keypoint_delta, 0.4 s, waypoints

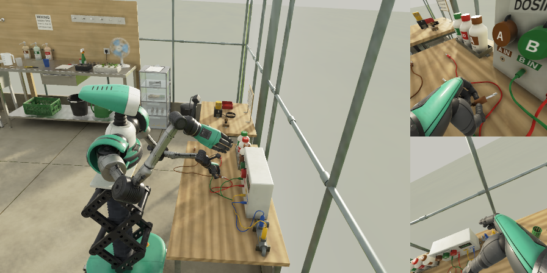R 76 528 1034, 30 57 77, 87 17 -46, 96, tips 15 -12 123, 21 106 124, 4 106 125, -13 107 122, -28 104 102. L 134 1054 1488, 36 89 -27, -35 -14 -93, 0, tips 18 -36 105, 18 -59 107, 7 -45 63, -10 -42 56, -22 -42 51. Base. Camera 1111, 2 45 89, 100 -5 0

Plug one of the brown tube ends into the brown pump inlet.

R500500500 L553493544518501525505501519t504473478i507528477m500500500r500500500l501500500
